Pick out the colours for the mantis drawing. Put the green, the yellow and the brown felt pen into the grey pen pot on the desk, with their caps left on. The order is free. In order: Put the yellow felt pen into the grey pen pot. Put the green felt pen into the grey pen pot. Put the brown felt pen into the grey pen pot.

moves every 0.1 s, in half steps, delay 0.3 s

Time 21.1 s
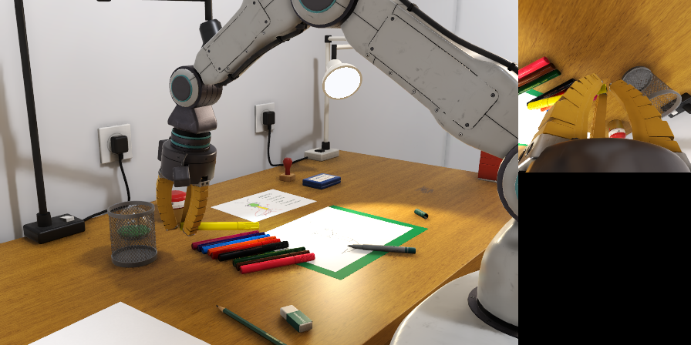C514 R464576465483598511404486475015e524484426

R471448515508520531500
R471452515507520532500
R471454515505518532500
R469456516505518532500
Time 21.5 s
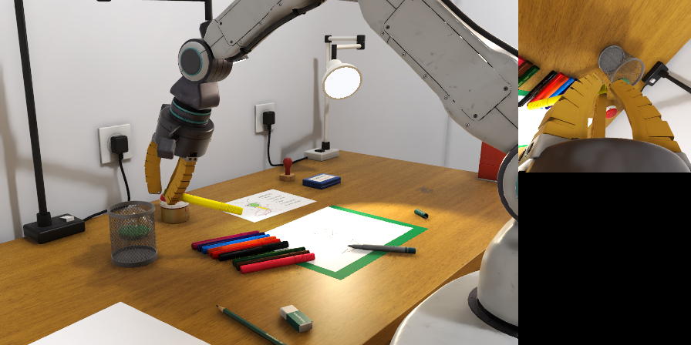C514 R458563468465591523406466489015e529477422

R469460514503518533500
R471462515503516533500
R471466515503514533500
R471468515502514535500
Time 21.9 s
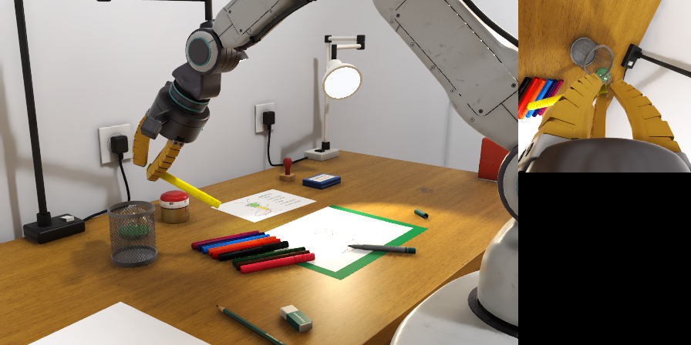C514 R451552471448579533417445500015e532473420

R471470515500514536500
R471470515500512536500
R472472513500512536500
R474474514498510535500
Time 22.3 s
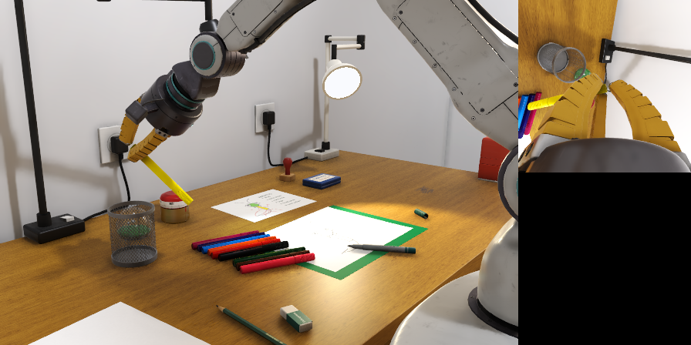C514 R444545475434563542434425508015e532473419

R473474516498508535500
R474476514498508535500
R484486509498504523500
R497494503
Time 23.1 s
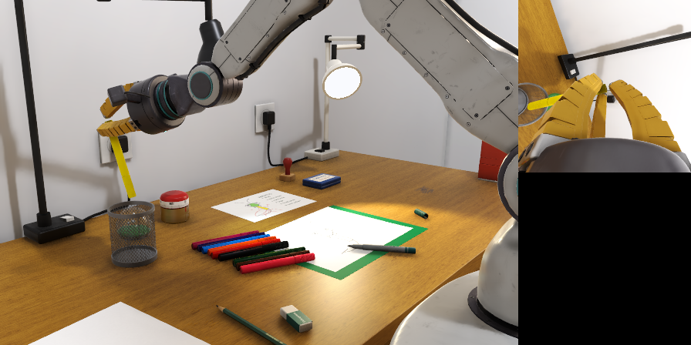C514 R433535479419531550474405517015e528477421

hold
R503500503
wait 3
R501530503500500500500
R501560504
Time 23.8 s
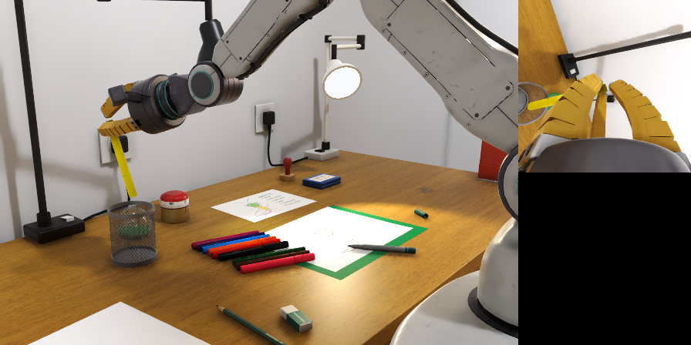C514 R434535480419531550474405517015e528477421

R502574505
R504576501
R504578499
R504574499
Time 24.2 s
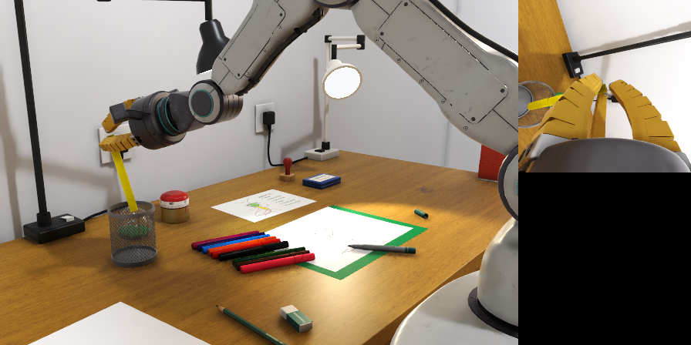C514 R433544480419531550474405516015e526480423

R502554501
R502530501500500500514
R502512501
hold
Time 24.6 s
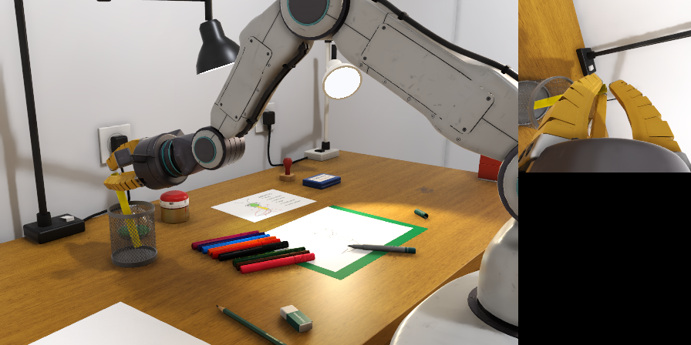C514 R434561480420531550473405517015e520489426

hold
hold
hold
R502498501
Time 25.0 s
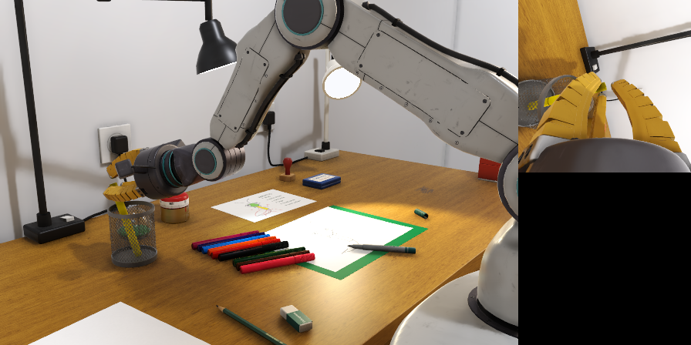C514 R434563480419531550474405516026e518492427

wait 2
R531478486501500498505
R558460475502500494509
R573472480504498482500
R575496493507496470512
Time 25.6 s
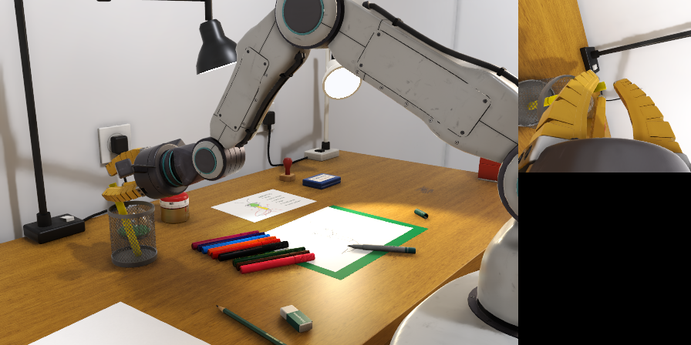C514 R435563480420531550473405516030e518492427

R569512504509496465500
R565520509507494464503
R565522509505494463500
R564520511505492463500
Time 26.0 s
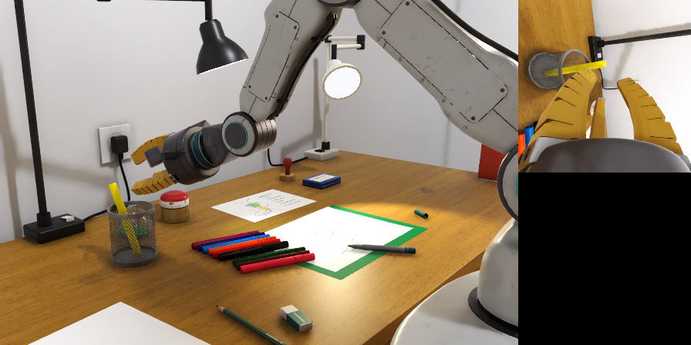C514 R450558476424541551458410512043e527480424

R564522511505492463500
R566524511502492465504
R567522510500490464500
R567522510500488464500
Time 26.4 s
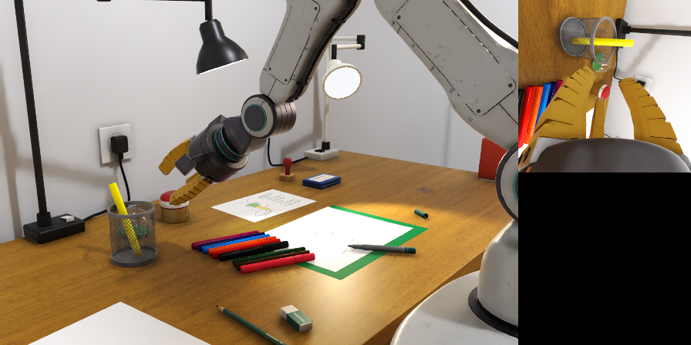C514 R464563477436558549435424504045e534474424

R568522512498488465500
R568522512495488466505
R569522510495486466500
R571522511493486468500
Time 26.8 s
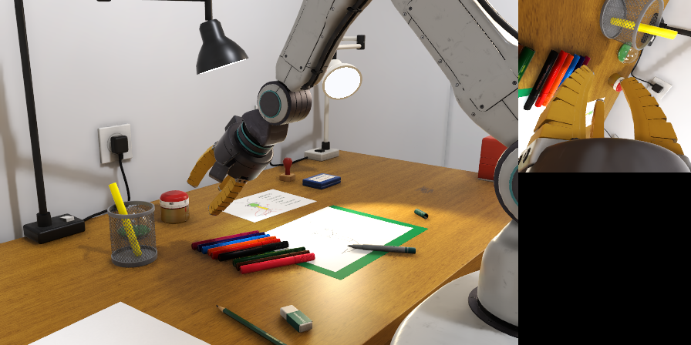C514 R478568479450574545417445497050e539471424

R572524512490486469500
R572524512488484468504
R575524510488482470500
R575524510485482471500
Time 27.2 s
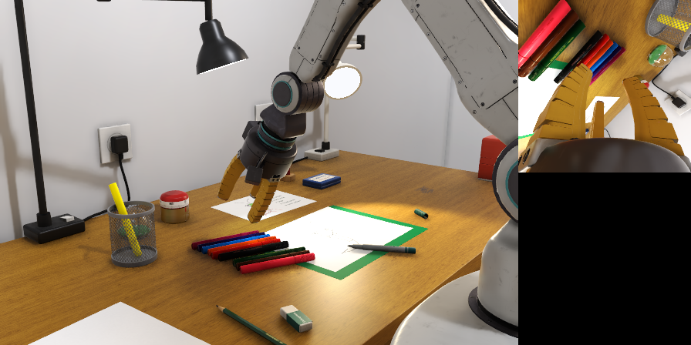C514 R493573481466586537406467490056e543470427

R577524511482484472500
R577524511481484476505
R579524512479482477500
R579526510476482478503
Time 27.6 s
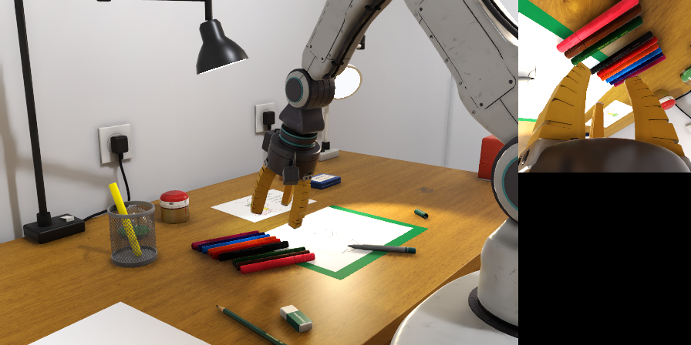C514 R509578482482596524403487479061e547471431

R579526510473482481500
R574522508473484486500
R543514505484490492500
R513504500
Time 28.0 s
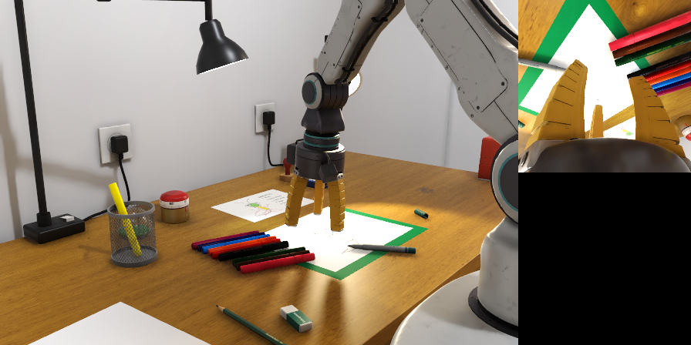C514 R526584484497600505406499467071e550475439

hold
R498500499
hold
hold
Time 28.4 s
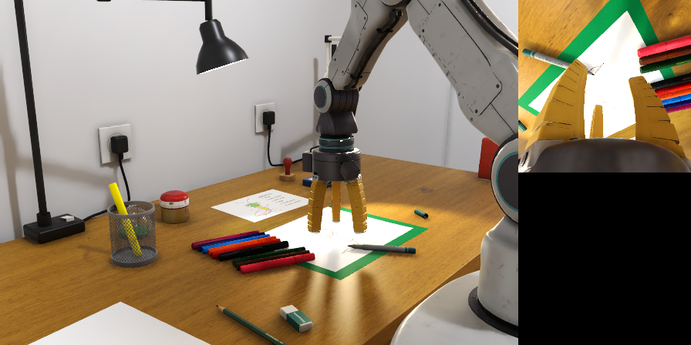C514 R535586485502600495408500461071e553479445

R498500499
hold
R498500499
hold
hold
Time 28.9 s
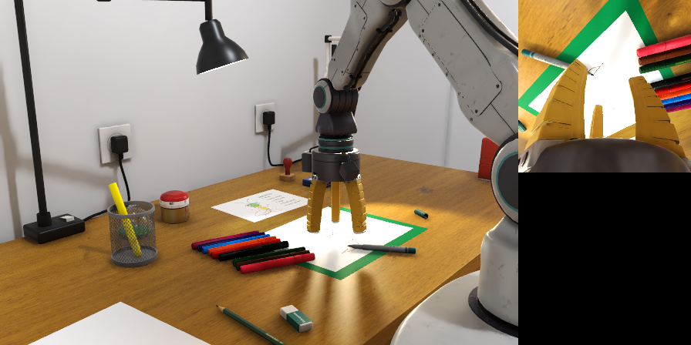C514 R534587485502600495408500461071e553479445

hold
R496522499
R494540500500498500500
R494534500
R494520498
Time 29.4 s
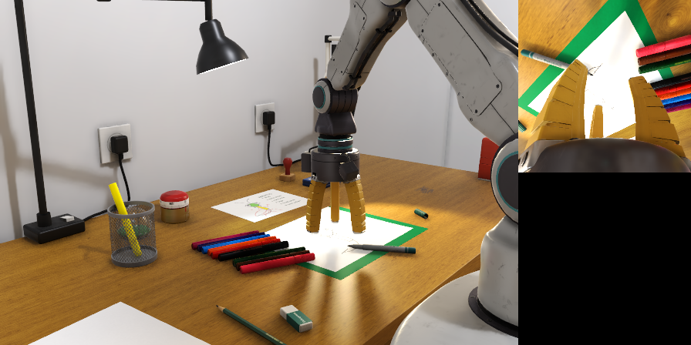C514 R534587485502600495408500461071e553479445

R493510495
R486502493
R469498486
R452496480
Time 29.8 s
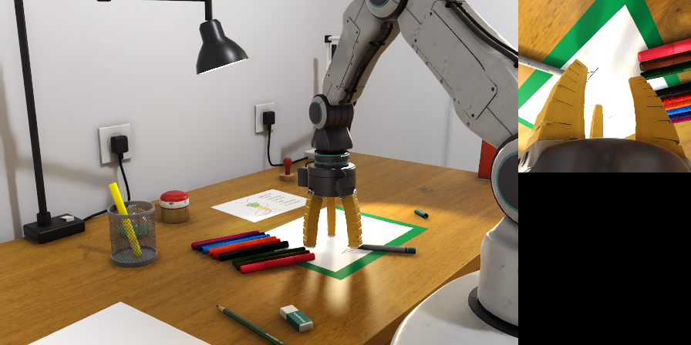C514 R532594484502600495408500460071e550483448

R447498476
R451496478500500500500
R469484486
R483474494500500500487
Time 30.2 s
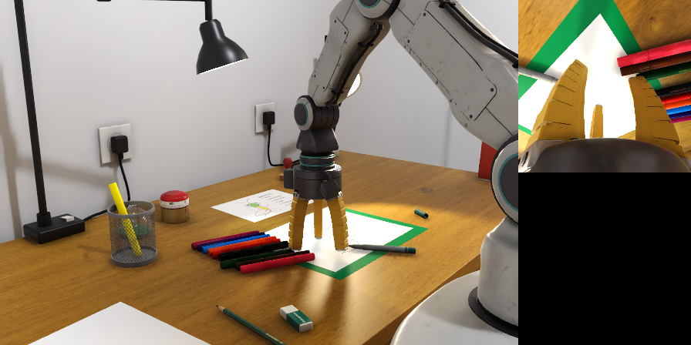C514 R524593481503600495408501460071e546483446

R465478485502498501500
R436488472502498501476
R419494464504498501500
R416498463504498501468
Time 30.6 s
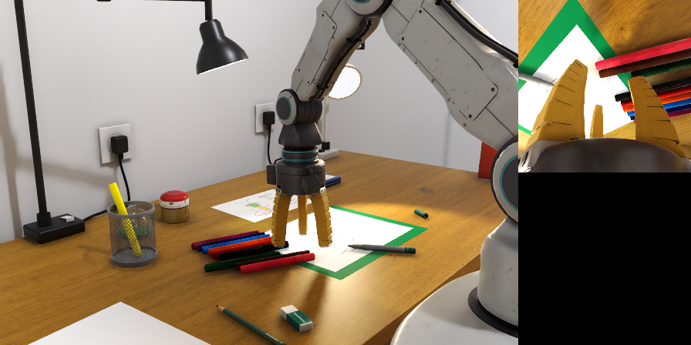C514 R517590478503600496408501460071e542482443

R416498463
R416500463503502503483
R412500461
R414500462503502503500
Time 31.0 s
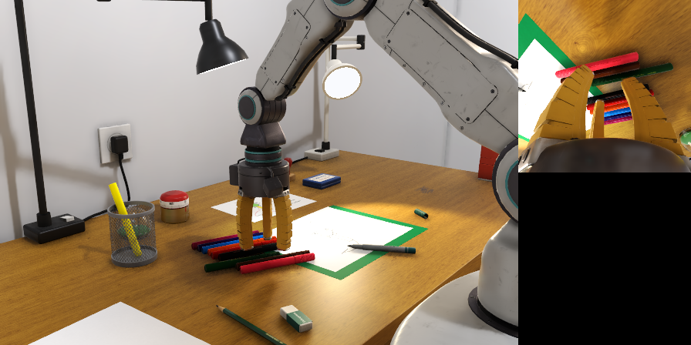C514 R499589470502600498409501459047e534483437

R447500476
hold
hold
hold
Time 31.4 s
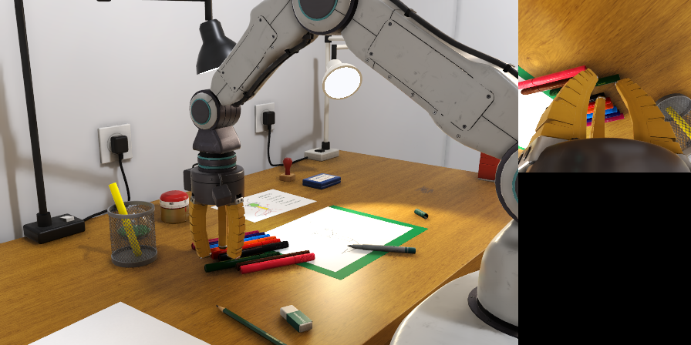C514 R480589461500600500408500460035e524488431

hold
hold
R502498501
R504498501
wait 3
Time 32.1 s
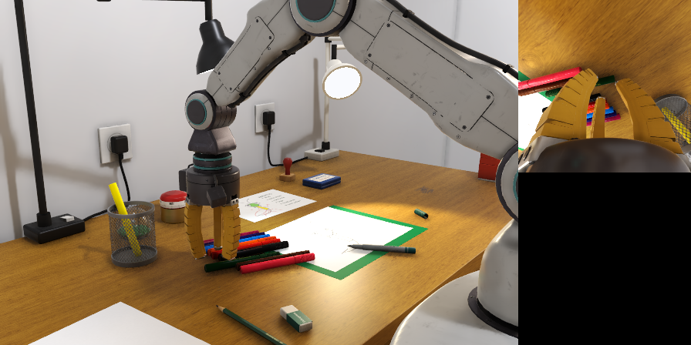C514 R479588461500600500408500460035e523488430

R487512495500498500494
R474526490
R481534493
R496532499
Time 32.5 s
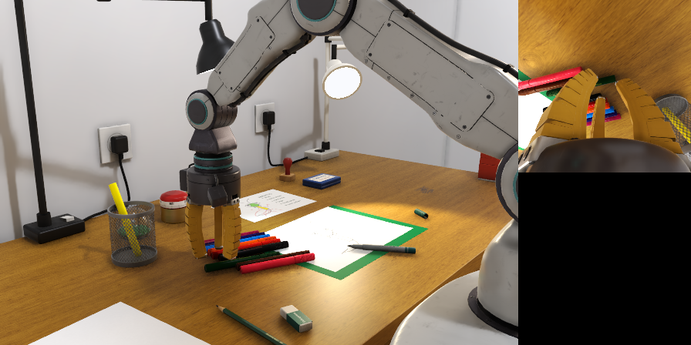C514 R479589461500600500408500460035e523488430

R502520501
R502508501500500500479
hold
R502504501
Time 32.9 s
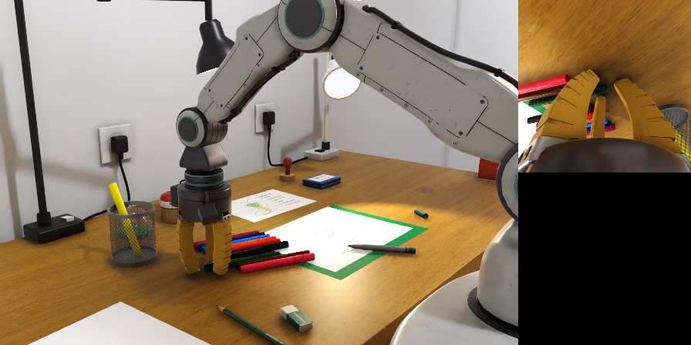C514 R476596460500600500409500459031e519493430

hold
hold
R496478499
R486452497501502503500
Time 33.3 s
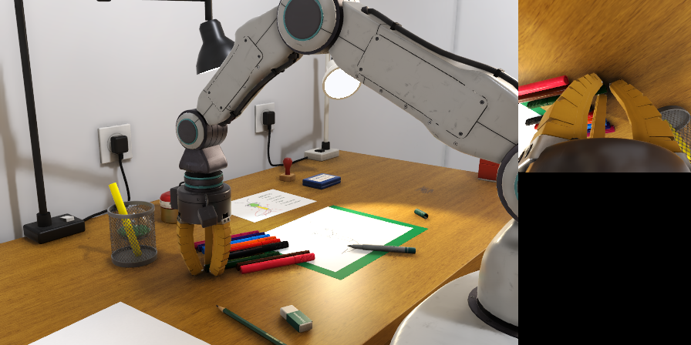C514 R476596460500600500409500459016e519494430

R478438503507508511506
R476438508512516519500
R472436513513520524500
R472436513512520526500
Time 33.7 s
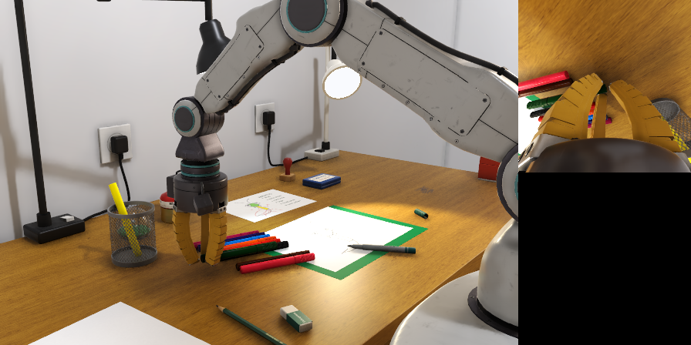C514 R474589460498600501408499461015e520491429

R472438513511520528500
R471440515511520528500
R471442515509520527500
R472446513509520529500
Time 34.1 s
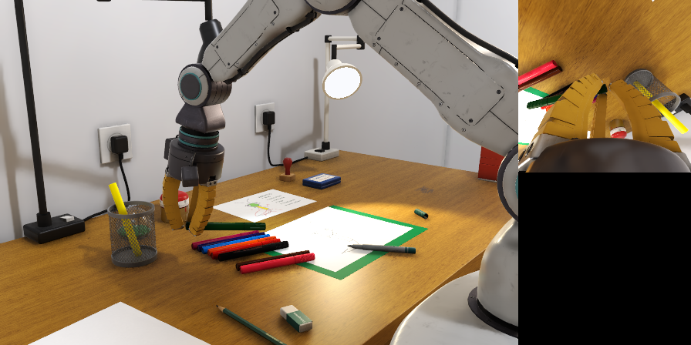C514 R467575462481597512405485474015e525482425

R472448513509518529500
R472452513506518530500
R470456512506518530500
R472460513506516530500
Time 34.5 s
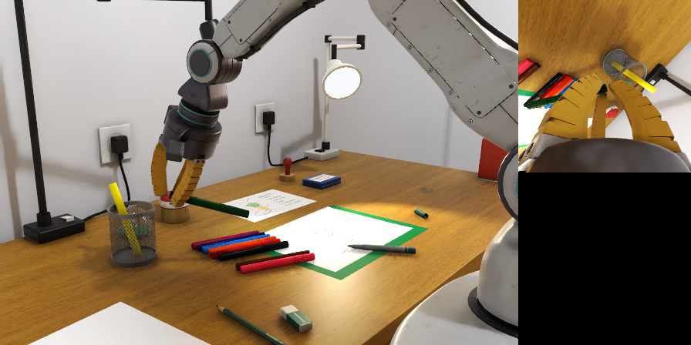C514 R461563465464590524407466487015e531475420

R472462513504516531500
R472462513504516531500
R472466513504514531500
R472466513503514533500
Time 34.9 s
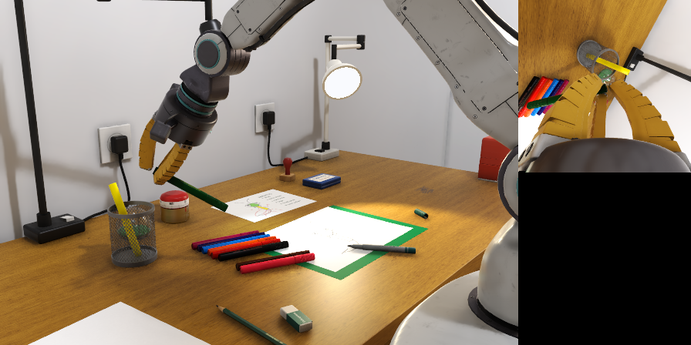C514 R454553468448579533416446497015e534471418

R472468513500514534500
R472470511500512534500
R474474512501510532500
R474474514498510533500
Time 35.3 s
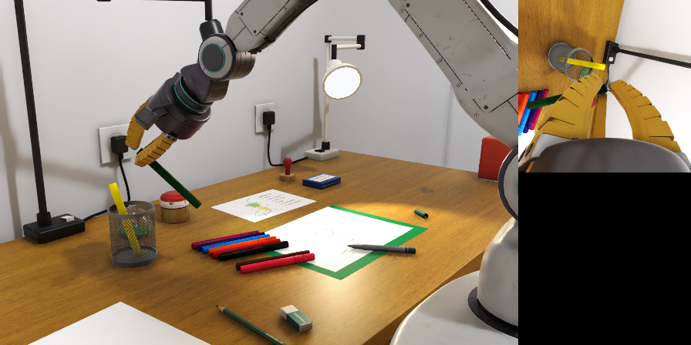C514 R447545471434563541432427504015e535470417

R472474513498510533500
R474476514498508533500
R474476514498508535500
R474478512497506533500
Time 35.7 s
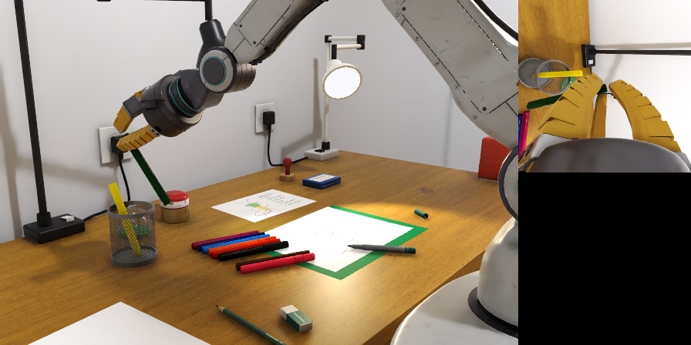C514 R441539473424545546453412510015e533471417

R485486507499504521500
hold
hold
R503530499
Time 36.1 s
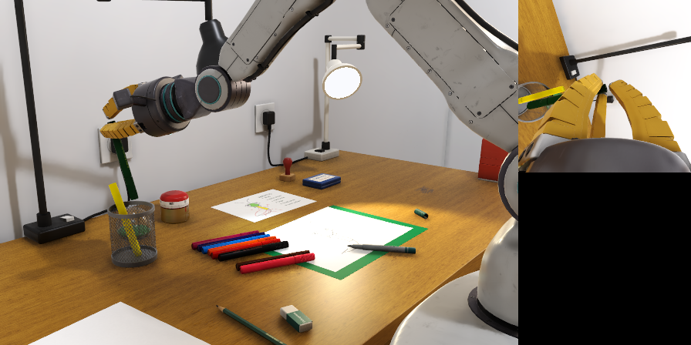C514 R435535476418527550476404514015e529475419

R503562497500500500500
R501578496
R504578495
R505578493500498500500
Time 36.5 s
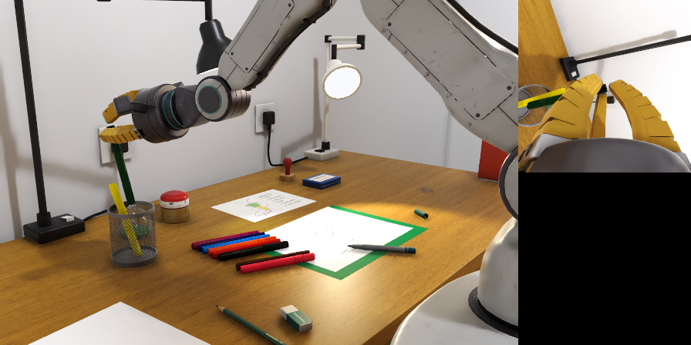C514 R435539476417526550478403514015e528477420

R505574493
R503554497
R503530499500500500514
R502512501
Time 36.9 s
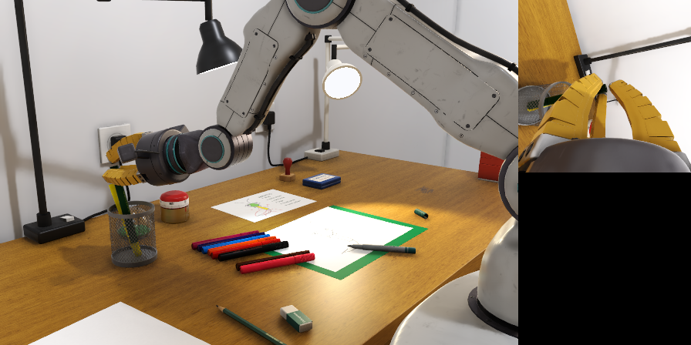C514 R435556474417526549478403513015e521486424

hold
hold
hold
hold
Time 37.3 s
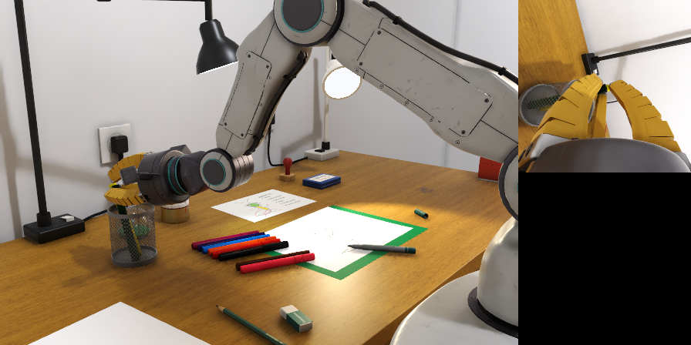C514 R436563474417526549478403513016e518491426

hold
hold
R531478486501500496505
R563462474503500492509
R575474483505500481500
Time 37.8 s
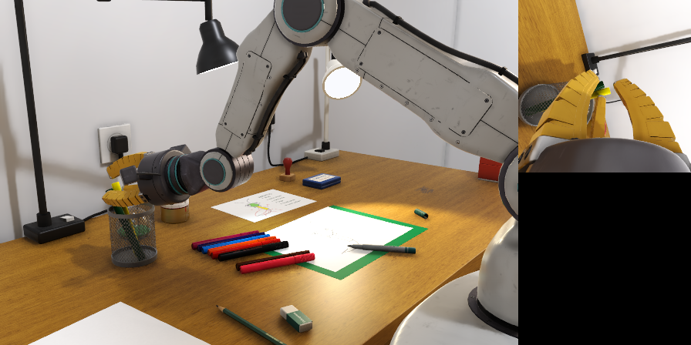C514 R436563474417526549478403513029e518491426

R573500497507498469507
R568512506509498465500
R564518511509496463500
R564522513507494462500
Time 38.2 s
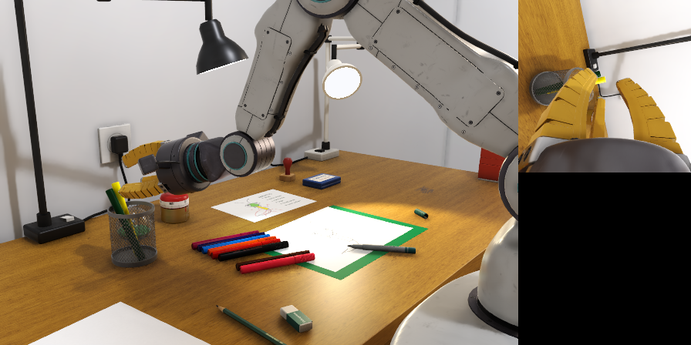C514 R446558470419531550470405511040e524481423

R564522513505494463504
R564522513505494463500
R566522511503492463500
R565522513501490462500
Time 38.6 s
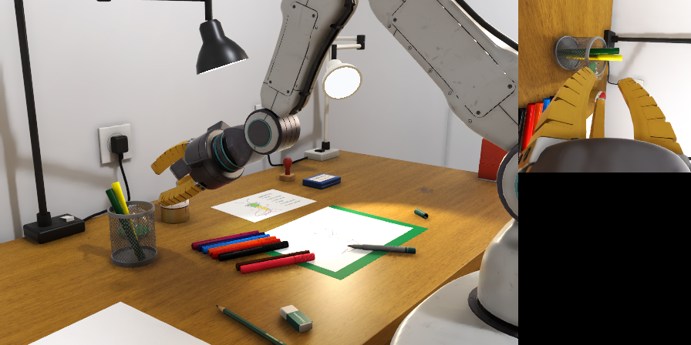C514 R461561471428549550445416503042e532474422

R565520513500490464504
R567522514498490465500
R568522512496488464500
R568524512496486464500
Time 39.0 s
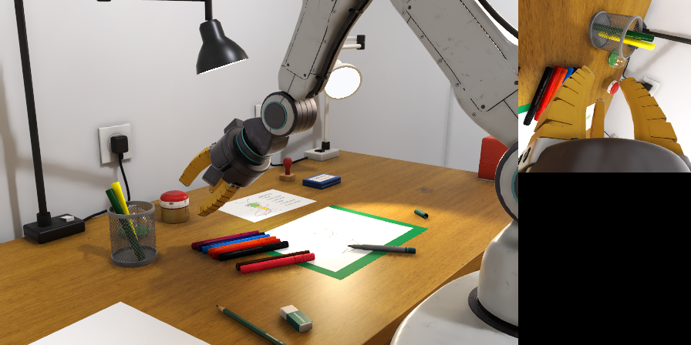C514 R475566473442566547424435497047e538470422

R569522515493486466505
R571522515491486467500
R572524514490486469500
R574524512488484470500
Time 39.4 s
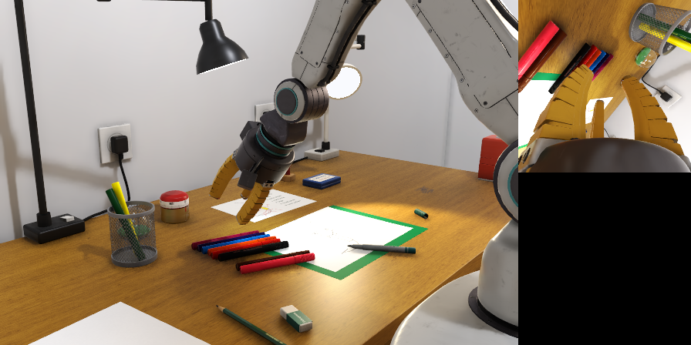C514 R489571475457581541410458490053e543468424

R574524512484484469505
R576524513481484470500
R578524514480482473500
R578524514479482475500
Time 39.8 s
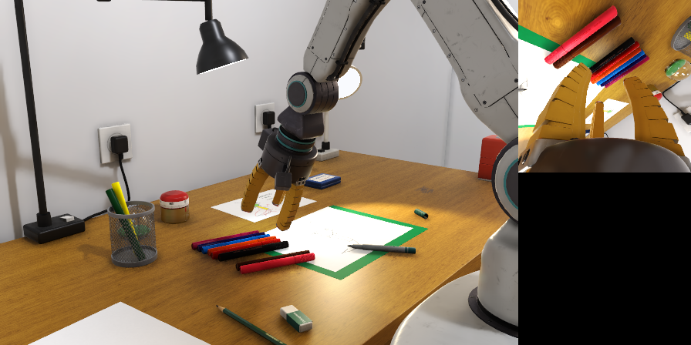C514 R505577478475592530404480481059e547469428

R578526514476482478505
R578526514473484481500
R572524512474484484500
R543514505484490492500
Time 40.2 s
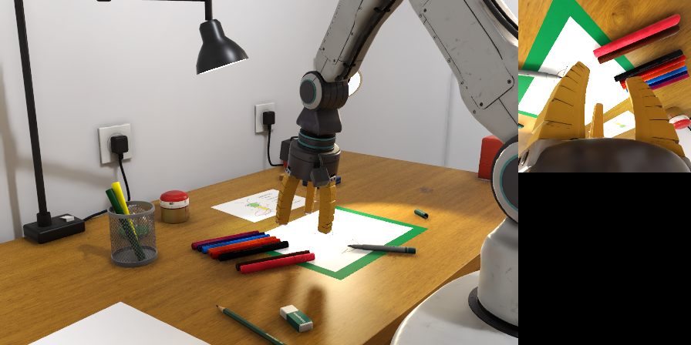C514 R521582480492599513405496469065e550472435

R513504500
hold
R498500499500500500500
R498502499
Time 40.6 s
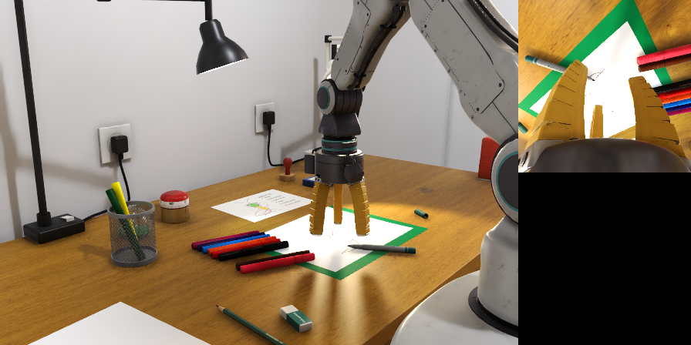C514 R536587482502600496409500459071e554477444

R495520496500502500500
R492536493
R494534493500502500500
R495520496
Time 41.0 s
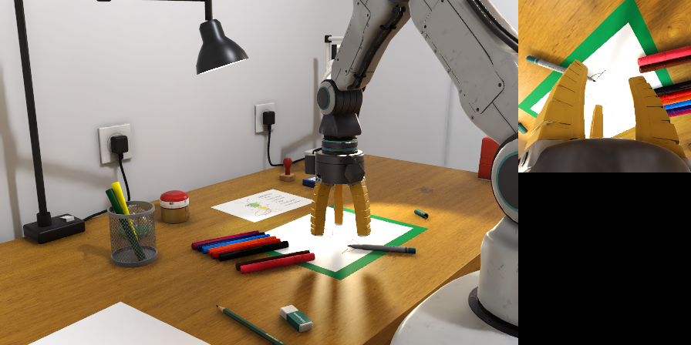C514 R535587482502600495409500459071e553477444

R493510495
R485502494
R473498488
R459498483
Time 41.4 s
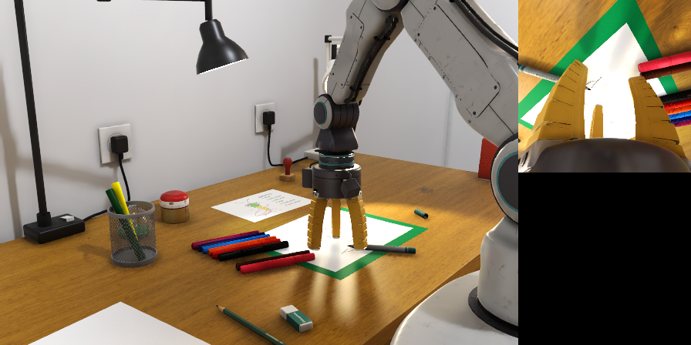C514 R534593481502600495408500460071e551481446

R456498482500500500500
R459496483
R476484489500500500500
R486474493500500500488
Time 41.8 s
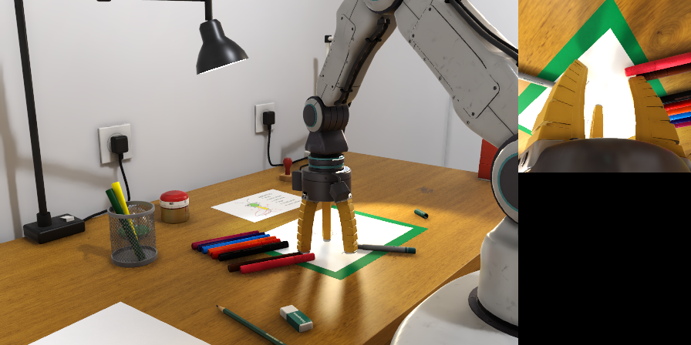C514 R528593478503600496408501460071e547481445

R465478485502500501500
R434488471502498501476
R419494466502498501500
R417496465504498501470
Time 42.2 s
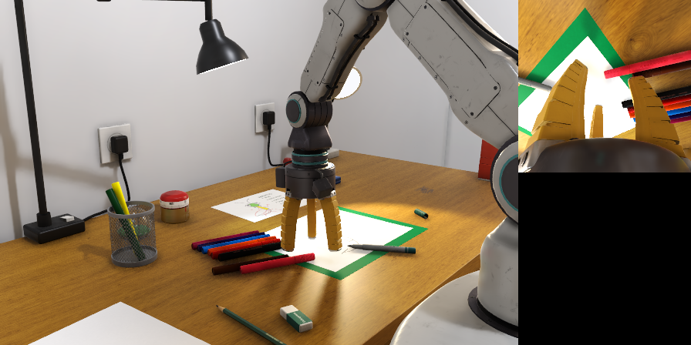C514 R521590475503600496408501460071e544480441

R416498463
R414500462503500503485
R411500463503502503500
R416500463503502503500
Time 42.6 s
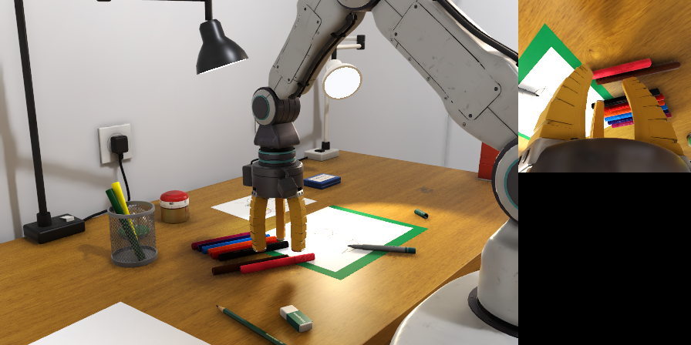C514 R505588468502600498409501459049e536480435

R447500476501502503500
hold
R501500503
hold
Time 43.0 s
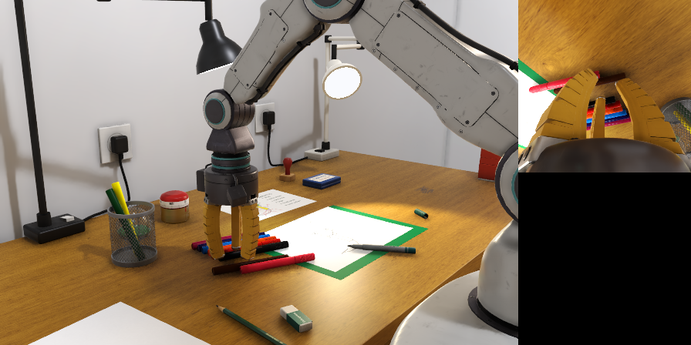C514 R485588460500600500408500460035e526485429

R500502500500500500494
R489512496
R479524492500502500500
R485532494
